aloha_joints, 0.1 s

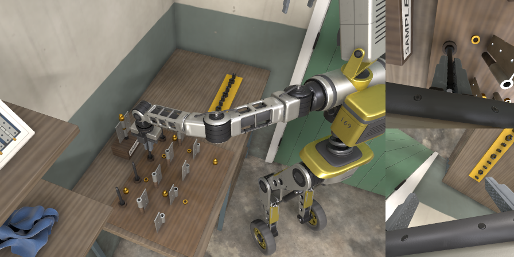R joints 151 -1 -125 60 -24 101 -134, 404 -5 477, 0 0 -100, 0 100 0, 110. L joints 76 93 -91 58 -81 78 -83, 269 704 91, 0 0 -100, -72 -69 0, 9. Torso joints 426. Base. Camera -488 846 1082, 59 -26 -76, -40 -92 0
[1.322, 1.623, -1.589, 1.006, -1.418, 1.353, -1.443, 0.08, 2.632, -0.014, -2.186, 1.043, -0.410, 1.759, -2.330, 1.00, 0.426, 0.000, 0.000, 0.000]

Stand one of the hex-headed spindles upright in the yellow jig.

[1.344, 1.641, -1.544, 1.033, -1.458, 1.406, -1.427, 0.00, 2.633, -0.011, -2.186, 1.046, -0.410, 1.758, -2.330, 1.00, 0.426, 0.000, 0.000, 0.000]
